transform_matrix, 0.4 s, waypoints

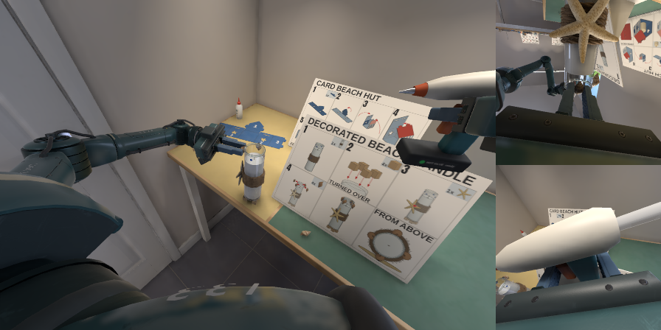R 539 -154 393, 87 23 -44, 26 -96 1, 55. L 497 253 207, 8 -100 -1, 99 8 15, 16. Base. Camera 104 36 565, 65 32 -69, 44 -90 0
right matrix: 0.422 0.262 0.868 0.539 0.121 -0.965 0.233 -0.154 0.898 0.006 -0.439 0.393; gripper: 0.055
left matrix: 0.147 0.986 0.077 0.497 0.018 0.076 -0.997 0.253 -0.989 0.148 -0.006 0.207; gripper: 0.016
base: 0.000 0.000 0.000

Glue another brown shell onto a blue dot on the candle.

right matrix: 0.412 0.262 0.873 0.539 0.109 -0.965 0.238 -0.154 0.905 -0.003 -0.426 0.393; gripper: 0.053
left matrix: 0.148 0.986 0.081 0.497 0.015 0.080 -0.997 0.249 -0.989 0.148 -0.003 0.208; gripper: 0.011
